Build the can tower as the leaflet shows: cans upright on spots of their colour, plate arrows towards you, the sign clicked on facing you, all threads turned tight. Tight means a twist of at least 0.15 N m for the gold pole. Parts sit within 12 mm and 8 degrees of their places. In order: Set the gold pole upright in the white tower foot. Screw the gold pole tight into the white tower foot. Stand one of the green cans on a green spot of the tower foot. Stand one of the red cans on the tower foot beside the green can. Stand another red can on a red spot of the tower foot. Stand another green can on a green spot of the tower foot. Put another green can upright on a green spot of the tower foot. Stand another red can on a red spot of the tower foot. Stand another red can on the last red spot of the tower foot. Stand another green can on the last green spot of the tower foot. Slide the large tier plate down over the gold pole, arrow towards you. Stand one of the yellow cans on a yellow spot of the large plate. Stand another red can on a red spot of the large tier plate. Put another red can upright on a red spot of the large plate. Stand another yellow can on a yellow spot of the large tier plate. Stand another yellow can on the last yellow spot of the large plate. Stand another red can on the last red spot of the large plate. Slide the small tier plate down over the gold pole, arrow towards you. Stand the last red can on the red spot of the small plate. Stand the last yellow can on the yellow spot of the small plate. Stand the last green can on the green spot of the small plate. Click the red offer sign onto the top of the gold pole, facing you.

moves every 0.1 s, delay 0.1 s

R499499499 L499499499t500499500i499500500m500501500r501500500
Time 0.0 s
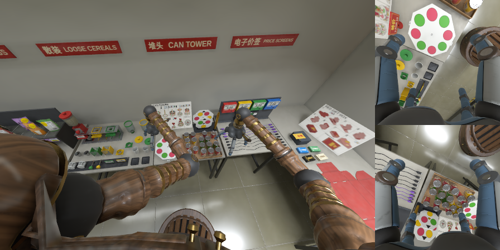C550 R578701379500600500403500523195t500390679i609500679m500609679r391500679e623637284 L437709393500600500597500477196t500610679i610500679m500390679r390500679e497647308

R504499498500497500500t500506500i494500500m500494500r506500500 L494499496500499500500t500494500i494500500m500506500r506500500
R513498497500492500500t500512500i489500500m500489500r511500500 L485497491500498500500t500488500i488500500m500512500r512500500
R521498496500488500500t500511500i489500500m500489500r511500500 L473495484500497500500t500489500i488500500m500512500r512500500
R527498495500485500500t500509500i489500500m500489500r511500500 L463493478500495500500t500491500i489500500m500511500r511500500
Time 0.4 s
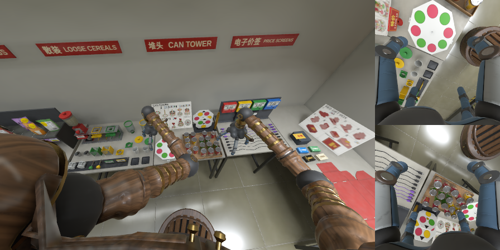C550 R583701378500600500401500513178t500401679i599500679m500599679r401500679e626636282 L431708390500600500598500479178t500599679i598500679m500402679r402500679e495648307

R530497495500483500500t500506500i489500500m500489500r511500500 L457493474500494500500t500494500i489500500m500511500r511500500
R530497496500483500500t500505500i489500500m500489500r511500500 L454493473500494500500t500495500i489500500m500511500r511500500
R529498496500483500500t500505500i489500500m500489500r511500500 L453493472500493500500t500495500i489500500m500511500r511500500
R530497496500483500500t500507500i489500500m500489500r511500500 L453494471500493500500t500493500i489500500m500511500r511500500e485500513
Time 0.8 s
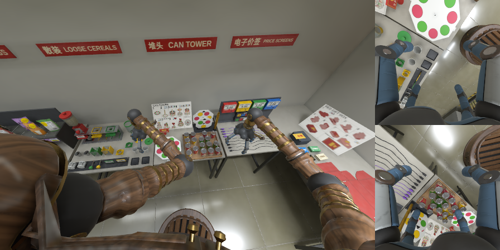C550 R597700377500600500401500486158t500409679i586500679m500586679r414500679e633631278 L412705378500600500599500489157t500591679i586500679m500415679r415500679e488651309

R531497495500483500500t500508500i489500500m500489500r511500500 L454495471500494500500t500492500i489500500m500511500r511500500e490491521
R531498495500483499500t500508500i489500500m500489500r511500500 L455496470499494500500t500491500i489500500m500511500r511500500e487492520
R530498495500483499500t500508500i489500500m500489500r511500500 L455497469499493500500t500491500i495500500m500505500r505500500e485491521
R530497495500483500500t500509500i489500500m500489500r511500500 L455499468500493500500t500491500i495500500m500505500r505500500e484491522
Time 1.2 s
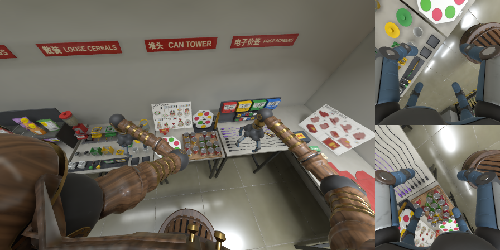C550 R609700375500600500407500463138t500417679i575500679m500575679r425500679e638628275 L394704367500600500600500497137t500582679i574500679m500426679r426500679e484649315

R530497495500483500500t500509500i488500500m500488500r512500500 L456500468500493501500t500491500i496500500m500504500r504500500e479498516
R529498495500483500500t500509500i488500500m500488500r512500500 L456501467499494501500t500502500i498500500m500502500r502500500e474505509
R526497496500485500500t500509500i488500500m500488500r512500500 L457503466499494501500t500492499i482500498m500518498r518500498
R519497497500488500500t500511500i487500500m500487500r513500500 L458505465500493500500t500498500i499500500m500501500r501500500
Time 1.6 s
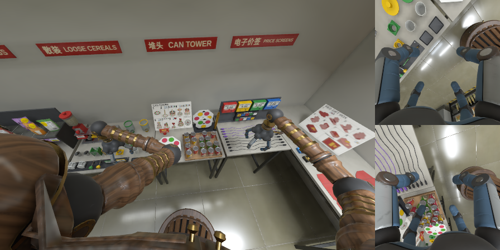C550 R624699373499600500421499438109t500430679i559500679m500559679r441500679e644622271 L373704351500600500600500509123t500575679i568500679m500432679r432500679e471649323

R512498498500493499500t500512500i487500500m500487500r513500500 L458506464500493500500t500495500
Rt500512500i487500500m500487500r513500500 L459507464500494501500
R499499499t500513500i487500500m500487500r513500500 L460508464500494501500
Rt500513499i487500499m500487499r513500499 L461509463500494500500
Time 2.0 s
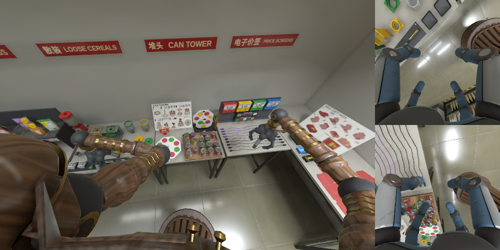C550 R628698373500600500425500434079t500445679i544500679m500544679r456500679e646621270 L356707336500600500598500519120t500570679i569500679m500431679r431500679e457652324

Rt500513499i487500499m500487499r513500499 L462510463500494500500
Rt500513500i494500500m500494500r506500500 L462512462500494501500e469504499
Rt500512500i495500500m500495500r505500500 L464513462500494501500
Rt500511500 L465513462500494501500
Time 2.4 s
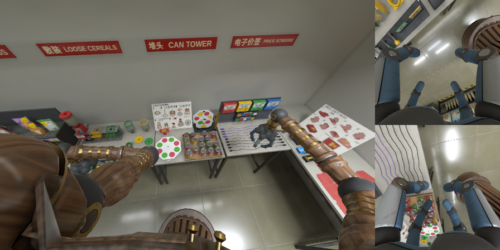C550 R628698373500600500425500434054t500460679i533500679m500533679r467500679e646621270 L341712322501600500596499526120t500570679i569500679m500431679r431500679e445654324

Rt500504498i491500497m500491497r509500497 L465515461500494501500
Rt500513493i477500489m500477489r523500489 L466516460500494501500
Rt500501499i498500499m500498499r502500499 L467517460500494501500
Rt500508498i492500496m500492496r508500496 L468517460500494501500
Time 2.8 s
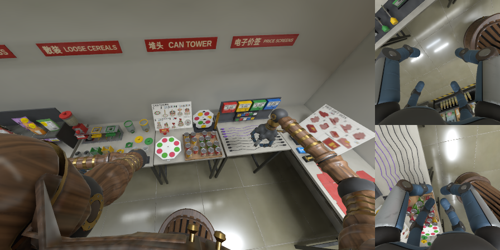C550 R628698373500600500425500434025t500473675i518500673m500518673r482500673e646621270 L325720303501600500593499536120t500570679i569500679m500431679r431500679e425656319

Rt500494504i513500506m500513506r487500506 L469516462500494501500e469499491
Rt500497501i504500502m500504502r496500502 L470515464500495502500e470498492
Rt500496503i510500504m500510504r490500504 L476512472500496502500
Ri505500502 L483508480500497501500
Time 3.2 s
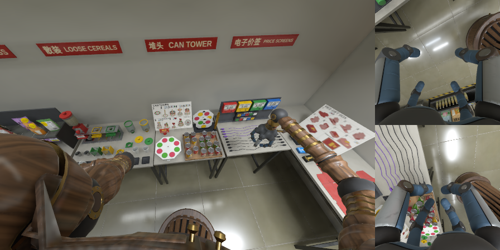C550 R628698373500600500425500434037t500469677i526500677m500526677r474500677e646621271 L313726289501600500590499543120t500570679i569500679m500431679r431500679e414656316

L490504488500498501500
Rm500502501r498500501
hold
hold
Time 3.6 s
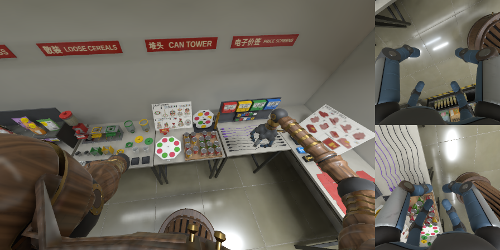C550 R628698373500600500425500434042t500469679i530500679m500530678r470500678e646621271 L310728285501600500589499545120t500570679i569500679m500431679r431500679e408656314

hold
R500499498
hold
R500498497 L500499498
hold
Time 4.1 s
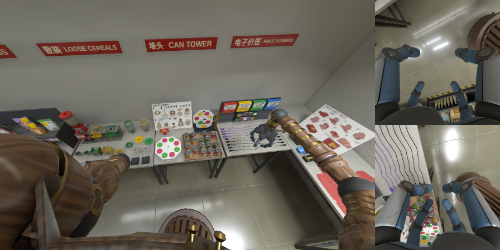C550 R628698373500600500425500434042t500469679i530500679m500531679r469500679e646621271 L310728285500600500589500545120t500570679i569500679m500431679r431500679e409656314

hold
R500500498
hold
hold
B504499504
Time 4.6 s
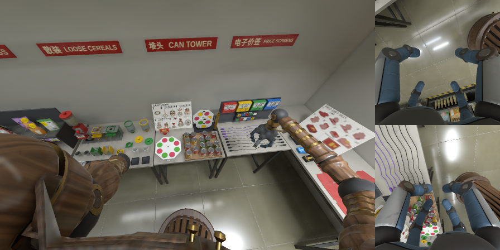C550 R628698373500600500425500434042t500469679i530500679m500531679r469500679e646621270 L310727285500600500589500545120t500570679i569500679m500431679r431500679e409656314

B511498510
B520497518
B527496524
B534495530
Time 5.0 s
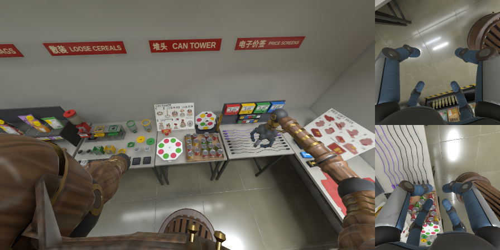C549 R628698374500600500425500434042t500469679i530500679m500531679r469500679e646621272 L310728286500600500589500545120t500570679i569500679m500431679r431500679e409656316

B539494535
B543494539
B545494542
B547494543
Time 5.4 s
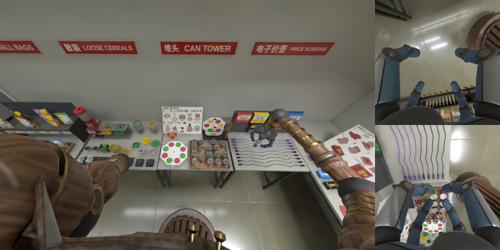C550 R627698373500600500425500434042t500469679i530500679m500531679r469500679e645621266 L309727285500600500589500545120t500570679i569500679m500431679r431500679e409656313

B547494543
B545494542
R500499499 B542494539
Re500497503 B538495535
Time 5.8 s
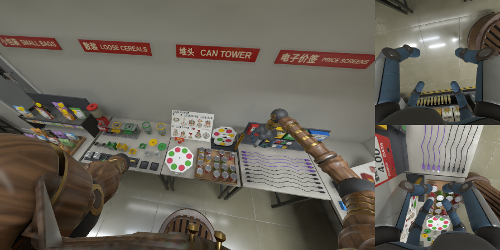C550 R627698372500600499425500434042t500469679i530500679m500531679r469500679e646621265 L309727285500600500589500545120t500570679i569500679m500431679r431500679e409656312

B533495530
B527496525
B519497518
B511498511
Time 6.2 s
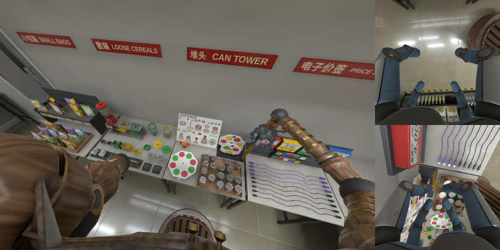C550 R627698372500600499425500434042t500469679i530500679m500531679r469500679e646620269 L309728284500600500589500545120t500570679i569500679m500431679r431500679e408656312

hold
hold
hold
hold
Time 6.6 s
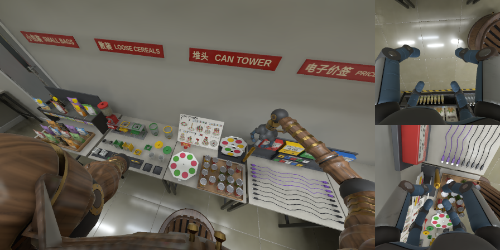C550 R628698372501600500425500434042t500469679i530500679m500531679r469500679e647620270 L309728285500600500589500545120t500570679i569500679m500431679r431500679e408656314

hold
hold
R500499499 L500500499
L500502498
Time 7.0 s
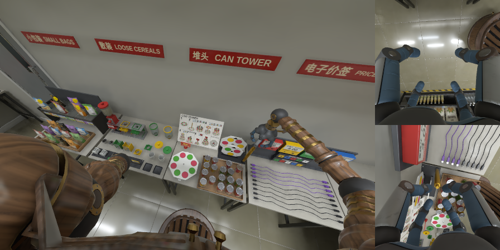C550 R628698373500600499425500434042t500469679i530500679m500531679r469500679e646620270 L310728285500600500589500545120t500570679i569500679m500431679r431500679e409656313

Re500503502 L500504498e501505501
Re501505503 L500506498e501508501
R501499499e501505504 L500508498e501510501
Re502505504 L500510499e501511501
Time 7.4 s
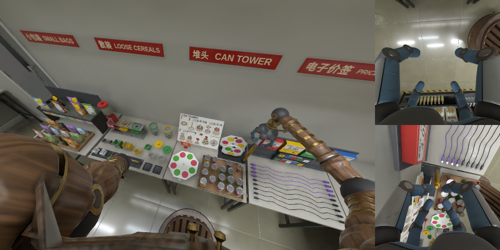C550 R628696373500600500425500434042t500469679i530500679m500531679r469500679e647619270 L309728285500600500589500545120t500570679i569500679m500431679r431500679e409655314

Re502507503 L501513500e502514501
Re502509503 L501514500e502515501
Re502510503 L500515499e501516501
Re503510504 L500517498e501518501
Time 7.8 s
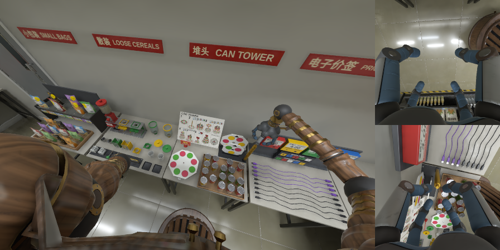C550 R628689373501600500425500434042t500469679i530500679m500531679r469500679e649616270 L310728285500600500589500545120t500570679i569500679m500431679r431500679e409656314

Re503510504 L500518498e501520501
Re503511504 L500519499e501520501
Re502511504 L500520500e501520501
R500499499e502511504 L500521499e501520500
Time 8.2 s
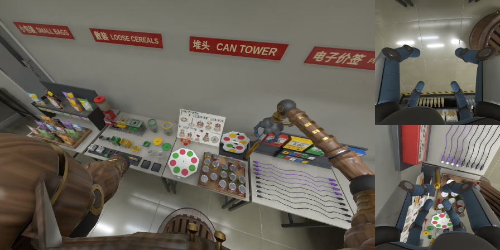C550 R628680373501600500425500434042t500469679i530500679m500531679r469500679e651613271 L309728285500600500589500545120t500570679i569500679m500431679r431500679e409656314

Re502510505 L500522499e502521500
Re502511505 L500522499e502521500
Re502511505 L500521499e502521500
Re502511505 L500521499e501521500
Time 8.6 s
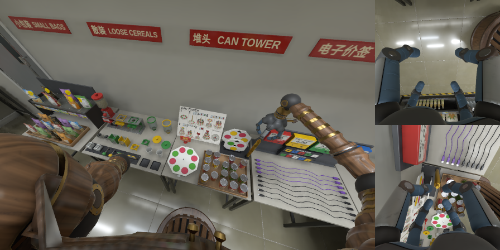C550 R628672373501600500425500434042t500469679i530500679m500531679r469500679e652608271 L309729285500600500589500545120t500570679i569500679m500431679r431500679e409655313

Re502511505 L500520499e501521501
Re502511505 L500520499e501521501
Re502511505 L500519499e501520501
Re501510505 L501517499e501520501
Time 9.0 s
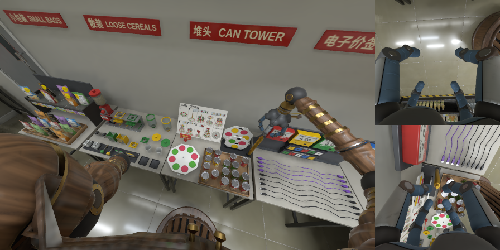C550 R628663373500600500425500434042t500469679i530500679m500531679r469500679e653604272 L309729285500600500589500545120t500570679i569500679m500431679r431500679e409655313

Re501510505 L501515499e501519502
Re501509505 L500515499e501517502
R500500499e501507504 L500513499e501514501
Re500505504 L500511499e501512500
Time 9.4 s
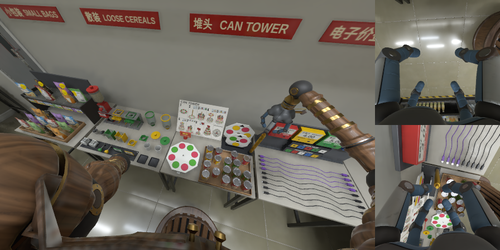C550 R628654373500600500425500434042t500469679i530500679m500531679r469500679e654600273 L310728285500600500589500545120t500570679i569500679m500431679r431500679e409656314

Re500505504 L500509499e501510500
L500507499e501507501
L500505499e501505501
R500501499
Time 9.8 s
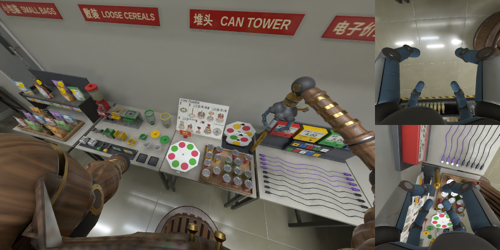C550 R628650373500600500425500434042t500469679i530500679m500531679r469500679e655599274 L309727285500600500589500545120t500570679i569500679m500431679r431500679e409656314

hold
hold
hold
R500509498e501496501
R499520499e502494500
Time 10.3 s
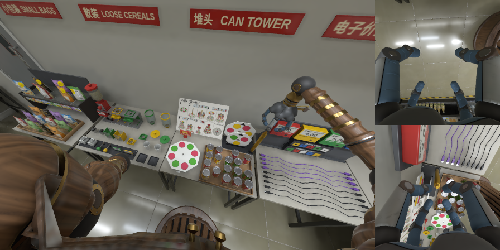C550 R628650373500600500425500434042t500469679i530500679m500531679r469500679e655599274 L309727285500600500589500545120t500570679i569500679m500431679r431500679e408656314

R500530499e500503498
R499536498e496514499
R500536498e494518499
R500531499e494517499
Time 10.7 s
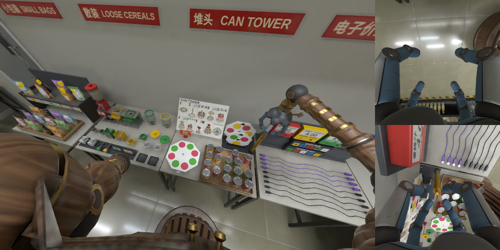C550 R627665373500600499425500434042t500469679i530500679m500531679r469500679e654602272 L309727285500600500589500545120t500570679i569500679m500431679r431500679e409656314

R500525499e495513500
R500519498e497509499
R500510498
hold
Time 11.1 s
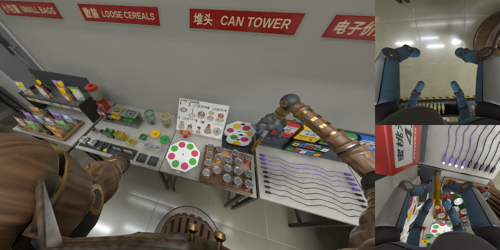C550 R627674373500600499425500434042t500469679i530500679m500531679r469500679e653606272 L309727285500600500589500545120t500570679i569500679m500431679r431500679e408656314

hold
Rt500503500i498500500m500498500r503500500
Rt500509500i492500500m500492500r508500500
Rt500512500i488500500m500488500r512500500
Rt500503498i495500498m500495498r505500498
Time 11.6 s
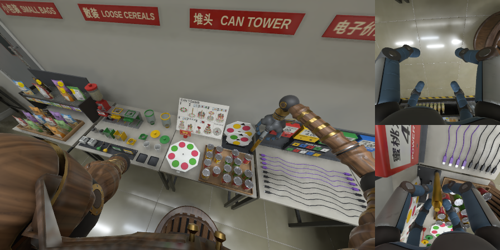C550 R627675373500600500425500434032t500475679i526500679m500527679r473500679e653606272 L309727285500600500589500545120t500570679i569500679m500431679r431500679e409656314

Rt500512493i482500490m500481490r519500490
Rt500521487i470500480m500469480r531500480
Rt500527484i463500474m500463474r538500474
R500497499t500526484i463500474r537500474
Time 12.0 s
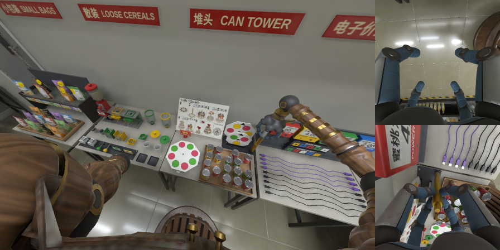C550 R627675373500600500425500434019t500481676i519500676m500519676r481500677e653606272 L309727285500600500589500545120t500570679i569500679m500431679r431500679e408656314

R500488499m500463474r537500473
R500477499
R500465497500497500500
R498457495500494500500
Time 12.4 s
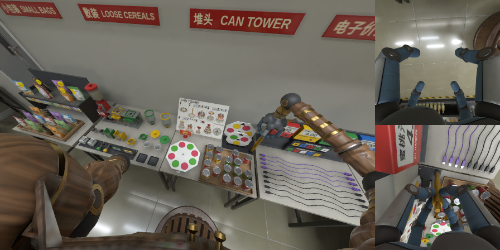C550 R627669373501600500426500433018t500482677i518500677m500519677r481500677e654602272 L309727285500600500589500545120t500570679i569500679m500431679r431500679e408656314

R494456494500490500500
R487459493500487501500e505478504
R474472492500485501500e501484508
R461485492499484500500e496493512
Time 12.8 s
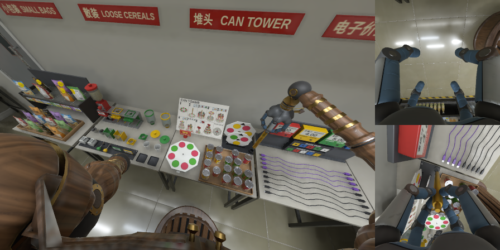C550 R623651370500600501437501422018t500481677i518500677m500519677r481500677e657594272 L309727285500600500589500545120t500570679i569500679m500431679r431500679e408656314

R451494493499482500500e493499515
R447498493500481501500e490501519
R446501493500481501500e488503520
R446501493499481500500e486502523
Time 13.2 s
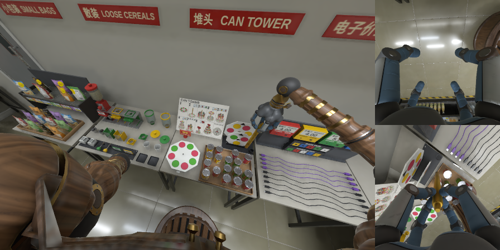C550 R601649367500600500461500408018t500481677i518500677m500519677r481500677e653594279 L310727285500600500589500545120t500570679i569500679m500431679r431500679e409656314

R447500493499481500500e485500525
R447500494500481501500e483501526
R447500496500481501500e481501527
R448500497500481501500e478500529
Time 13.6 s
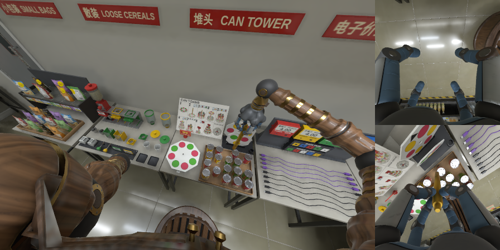C550 R580649366501600500486500401018t500481677i518500677m500519677r481500677e648594288 L310728285500600500589500545120t500570679i569500679m500431679r431500679e409656314

R449500497500481501500e476500529
R450501498500481501500e475498529
R450500499500481501500t500526483i464499473m501463473r537501473
R450500500500481501500
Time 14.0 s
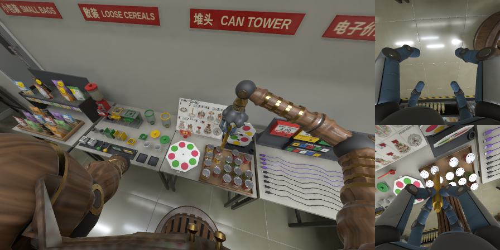C550 R555650365500600500519500402018t500482677i518500677m500519677r481500677e635593304 L310728285500600500589500545120t500570679i569500679m500431679r431500679e409656314

R450500501500481501500
R451500501500481500500
R451500501501481500500
R450502501501481501500e464496525
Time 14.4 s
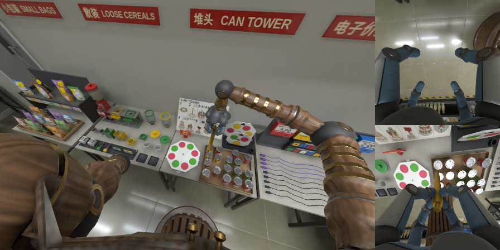C550 R535651366501600499544499410018t500482677i519500677m500519677r481500677e624593313 L310728285500600500589500545120t500570679i569500679m500431679r431500679e409656314

R449506500500482501500e462497524 L501499499
R449510499500482501500e459501522
R448514497501482501500e458505519
R450517496501484501500e458506516
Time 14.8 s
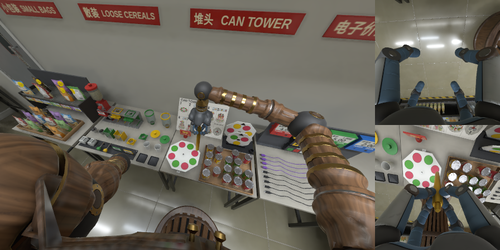C550 R512654366501600499567499426018t500482677i519500677m500519677r481500677e607591324 L310728285500600500589500545120t500570679i569500679m500431679r431500679e409656314

R455517496501486501500e461506513
R462516496501488501500e466506510
R476516497501492501500
R489514498
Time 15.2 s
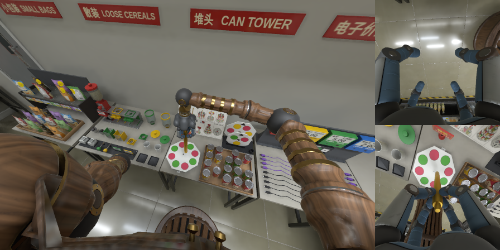C550 R491662365501600500583499444018t500482677i519500677m500519677r481500677e588594331 L310728284500600500589500545120t500570679i569500679m500431679r431500679e410656314

R498507498500499501500
hold
R501499499
hold
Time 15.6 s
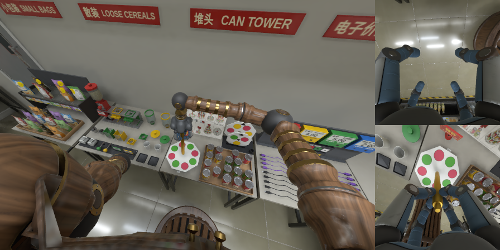C550 R489666365500600499584500446018t500482677i519500677m500519677r481500677e588596330 L310727284500600500589500545120t500570679i569500679m500431679r431500679e410656314

hold
hold
R502500498
R503502497
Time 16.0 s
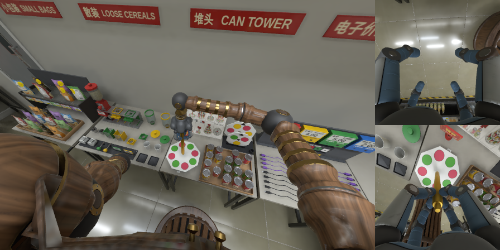C550 R489666365500600500584500446018t500482677i519500677m500519677r481500677e588596330 L310728284500600500589500545120t500570679i569500679m500431679r431500679e410656314

R502504498
R501505499
R501506499
R501506498i464498474m501463473r537502473
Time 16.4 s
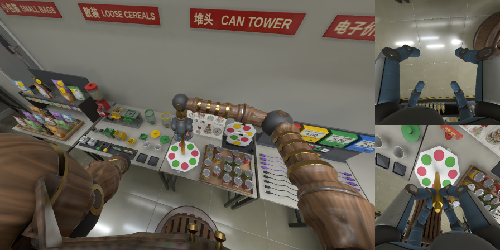C550 R489668365500600500584500446018t500482677i519500677m500519677r481500677e588597330 L310727285500600500589500545120t500570679i569500679m500431679r431500679e410656314

R501506498
R500504497
R500502497
hold
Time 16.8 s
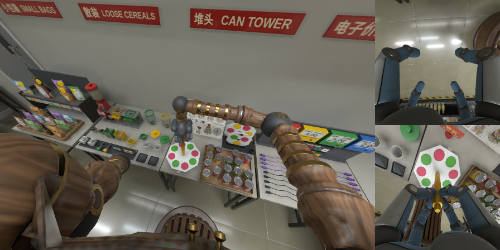C550 R489670365500600500584500446018t500482677i518500677m500519677r481500677e588599330 L310727285500600500589500545120t500570679i569500679m500431679r431500679e410656314

hold
R501501499500521500500
R501501499500541500500e496512497
R501501499500548500500
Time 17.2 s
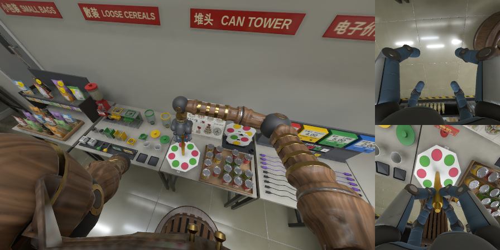C550 R489671365500600500564500423018t500482677i518500677m500519677r481500677e588601329 L310728285500600500589500545120t500570679i569500679m500431679r431500679e410656314

R500501499500549500500e496514496
R500501499500550500500
R500501499501549500500
R500501499501549500500e494515496
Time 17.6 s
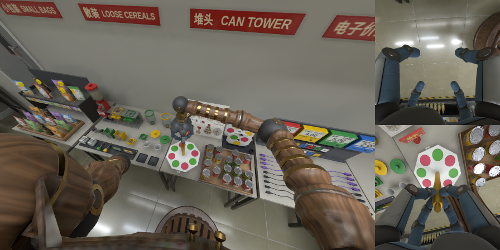C550 R489671365500600500496500400018t500482677i519500677m500519677r481501677e586608327 L310728285500600500589500545120t500570679i569500679m500431679r431500679e410656314

R500501499500549500500
R500501499500549500500
R500501499500549500500
R500501499500549500500e492515494
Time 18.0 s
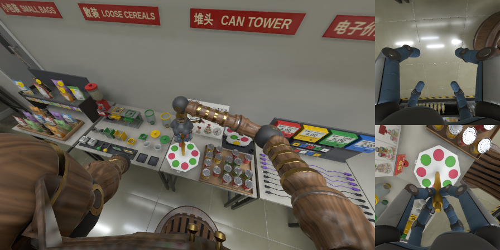C550 R489671365500600500429500429018t500482677i519500677m500519677r481501677e584615324 L310727285500600500589500545120t500570679i569500679m500431679r431500679e410656314

R500501499500550500500
R500501499501551500500
R500501499501552500500
R500501499500552500500e489517493
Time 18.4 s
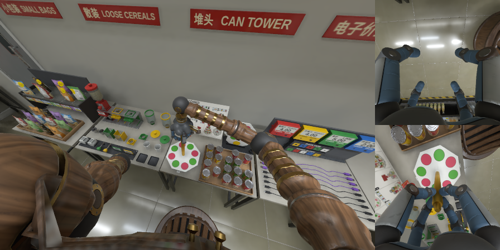C550 R489671365500600500400500498018t500482677i519500677m500519677r481500677e581623320 L310728285500600500589500545120t500570679i569500679m500431679r431500679e410656314

R500501499500552500500
R500501499500551500500
R500501499500551500500
R500501499500552499500e486516491
